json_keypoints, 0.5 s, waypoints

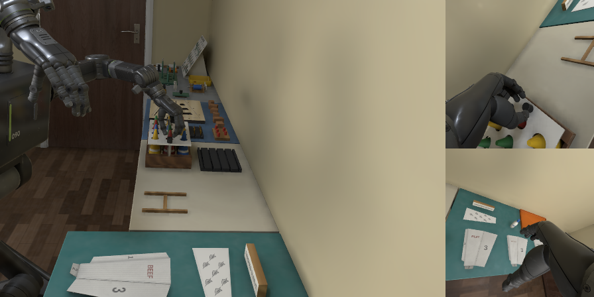R 400 -320 435, 0 0 -100, 99 -15 0, 96, tips 15 -12 123, 21 106 124, 4 106 125, -13 107 122, -28 104 102. L 430 363 142, 5 -1 -100, -98 18 -5, 24, tips 15 -27 125, 24 -66 125, 7 -66 125, -10 -40 64, -21 -39 58. Base. Camera 819 -1018 680, -12 92 -38, 98 17 10
{"right": {"points": [399.7, -320.7, 555.3, 342.6, -311.7, 435.2, 457.2, -329.1, 435.3], "thumb": [15.0, -12.0, 123.1], "index": [21.1, 105.6, 124.2], "middle": [4.0, 106.3, 125.3], "ring": [-12.5, 106.7, 121.6], "little": [-28.1, 104.4, 102.2]}, "left": {"points": [423.8, 363.6, 262.3, 408.5, 366.4, 141.3, 451.8, 358.7, 143.6], "thumb": [14.7, -27.4, 124.5], "index": [23.6, -66.3, 125.2], "middle": [6.6, -66.4, 125.0], "ring": [-10.2, -40.0, 63.9], "little": [-21.1, -39.5, 58.2]}, "base": [0.0, 0.0, 0.000]}

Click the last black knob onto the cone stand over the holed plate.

{"right": {"points": [399.9, -320.7, 554.9, 342.7, -311.7, 434.9, 457.3, -329.1, 434.9]}, "left": {"points": [423.3, 364.0, 245.0, 407.8, 366.9, 124.0, 451.4, 359.0, 126.3], "thumb": [14.7, -27.0, 124.6], "index": [23.5, -66.7, 125.1], "middle": [6.6, -66.6, 124.9], "ring": [-10.2, -40.0, 65.9], "little": [-21.2, -39.5, 59.2]}}
